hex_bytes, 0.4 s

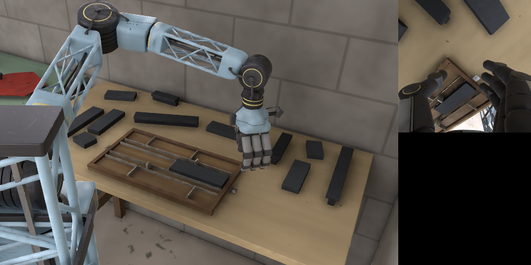R 169 740 1019, 1 100 -2, 26 -3 -96, 78, tips 0 -52 176, 30 49 178, 0 49 178, -30 49 178. Base. Camera 836, 1 54 84, 100 -2 0

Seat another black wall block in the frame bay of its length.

AB98A28037F981A4717C8800800800800800800800800800800800800800800800
